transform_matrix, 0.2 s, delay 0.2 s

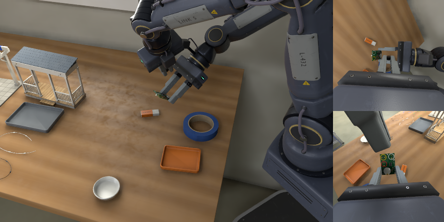R 428 361 111, 0 78 -62, 100 0 -1, 39. L 425 369 210, 30 -36 -88, -5 -93 36, 11. Camera -183 731 676, 65 -38 -66, -52 -86 -1
right matrix: 0.004 1.000 -0.003 0.428 0.624 0.000 0.781 0.361 0.781 -0.005 -0.624 0.111; gripper: 0.039
left matrix: 0.952 -0.053 0.303 0.425 0.062 -0.932 -0.358 0.369 0.301 0.360 -0.883 0.210; gripper: 0.011

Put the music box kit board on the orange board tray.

right matrix: 0.004 1.000 -0.004 0.428 0.624 0.000 0.781 0.361 0.781 -0.006 -0.624 0.110; gripper: 0.000
left matrix: 0.913 0.385 0.137 0.422 0.404 -0.796 -0.451 0.374 -0.065 0.467 -0.882 0.197; gripper: 0.000
